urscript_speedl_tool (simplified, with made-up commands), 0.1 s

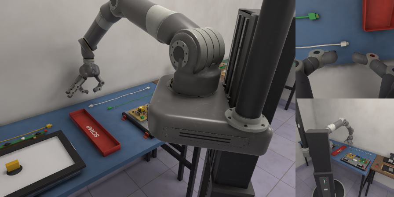R -322 538 1093, -3 100 -4, -86 -5 -52, 27, tips 0 -26 158, 30 125 156, 0 24 160, -30 122 159. Base. Camera 1447, 1 46 89, 100 -3 0

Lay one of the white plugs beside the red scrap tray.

speedl(in_tool([-0.024, -0.010, 0.164, 0.00, 0.00, 0.00]), a=5)
rq_move(211)
set_thumb([0.000, 0.000, 0.000])
set_index([0.000, 0.000, 0.000])
set_middle([0.000, 0.000, 0.000])
set_ring([0.000, 0.000, 0.000])
set_base([0.000, 0.000, 0.00])
